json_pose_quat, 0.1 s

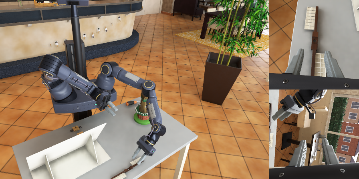R 463 84 295, 89 36 -28, 18 28 94, 30. L 656 151 56, 11 -66 -74, -98 -18 1, 40. Base. Camera 1329 -244 1018, -76 40 -52, 44 90 5
{"right": {"position": [0.463, 0.084, 0.295], "rotation": [0.380, 0.380, 0.705, 0.463], "gripper": 0.030}, "left": {"position": [0.656, 0.151, 0.056], "rotation": [0.234, 0.717, -0.597, 0.274], "gripper": 0.040}, "base": [0.000, 0.000, 0.000]}

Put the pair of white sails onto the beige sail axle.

{"right": {"position": [0.464, 0.084, 0.295]}, "left": {"position": [0.659, 0.133, 0.036], "rotation": [0.232, 0.716, -0.598, 0.276]}}
